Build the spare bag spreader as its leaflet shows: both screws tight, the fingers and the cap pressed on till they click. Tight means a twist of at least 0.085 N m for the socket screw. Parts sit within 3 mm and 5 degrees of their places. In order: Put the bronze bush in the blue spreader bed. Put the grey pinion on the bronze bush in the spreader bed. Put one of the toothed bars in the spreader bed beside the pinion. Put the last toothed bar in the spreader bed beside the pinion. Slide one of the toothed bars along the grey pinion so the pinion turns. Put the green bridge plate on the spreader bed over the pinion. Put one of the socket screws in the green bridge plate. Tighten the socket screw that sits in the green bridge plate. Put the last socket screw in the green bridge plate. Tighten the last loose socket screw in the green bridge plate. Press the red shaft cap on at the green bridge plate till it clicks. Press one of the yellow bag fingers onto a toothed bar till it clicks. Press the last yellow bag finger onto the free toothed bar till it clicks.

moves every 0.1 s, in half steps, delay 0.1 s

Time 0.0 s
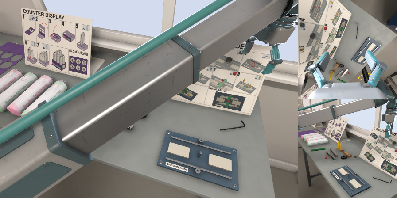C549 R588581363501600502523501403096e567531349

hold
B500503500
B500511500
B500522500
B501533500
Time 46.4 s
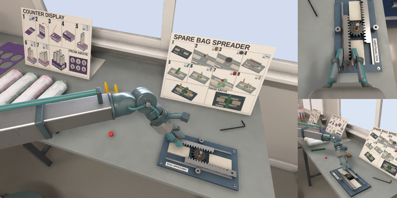C549 R532644327560578482471500404027e475598328

R499500502500500500483
hold
hold
hold
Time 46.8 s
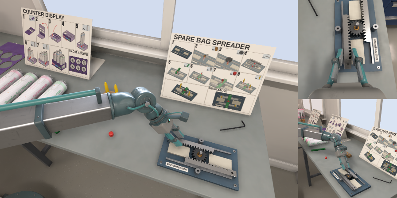C549 R532644327560578482471500404021e474598329

hold
hold
R503500500
R514500496
R525500492
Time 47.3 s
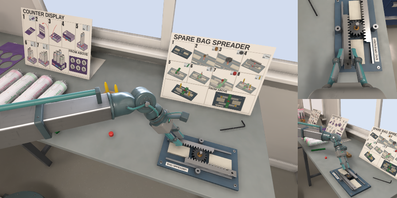C549 R532644327560578482471500404021e475598329

R539500488
R549500486
R551500486
R547500485
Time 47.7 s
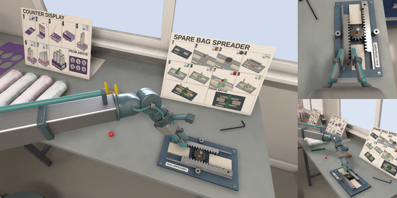C549 R538644325559578482471500404021e480598327

R535500490498500499500
hold
hold
R507500498
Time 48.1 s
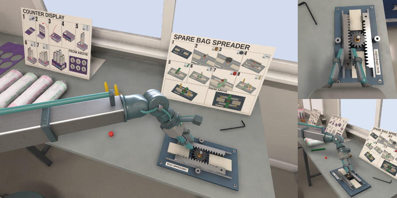C549 R542644324560578482471500404021e484598326

hold
hold
R497500500
R490500502
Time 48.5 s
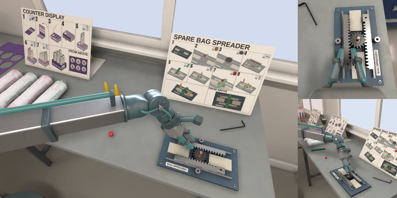C549 R542644324560578482471500404021e484598326

hold
R490500502500500500514
R494500500500500500505
R497500500
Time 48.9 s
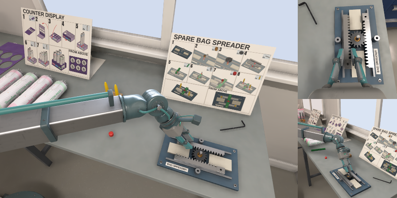C549 R541644324560578482471500404026e483598327

hold
R500496500
R497478500500502500500
R487460502500506503500
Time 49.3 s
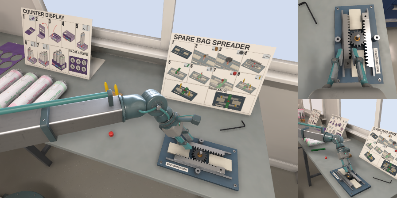C549 R540644324560578482471500404026e483597327

R454448511502518507500
R416452518505534512503
R386464523507546516500
R370478526508554518505
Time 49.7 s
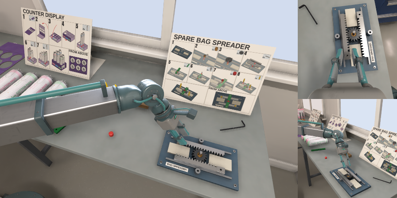C549 R530636327553581476458500409029e477589331

R364490526510558519500
R362496527511558518500
R360500528514558517500
R359502527515558516500
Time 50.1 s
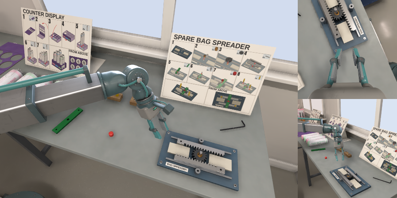C549 R509635331536587467432501426031e466585339

R359502530515560516500
R360502528517560514504
R361502531518560513500
R362502529519558511505
